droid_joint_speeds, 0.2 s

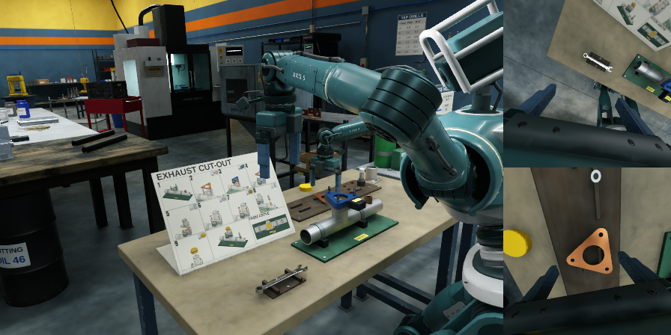R joints 93 40 -107 74 -82 77 -48, 554 -269 56, -1 1 -100, -99 15 1, 110. L joints -5 121 26 106 126 -98 27, 352 370 335, 0 0 -100, 0 -100 0, 110. Torso joints 378. Base. Camera -59 1002 554, 59 -76 -28, -80 -60 -4

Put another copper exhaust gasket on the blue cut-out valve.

[-0.01, 0.00, 0.00, -0.01, 0.00, -0.01, -0.01, 0.00, 0.00, 0.00, 0.00, 0.00, 0.00, 0.00, 0.00, 0.00, 0.000, 0.000, 0.000, 0.00]
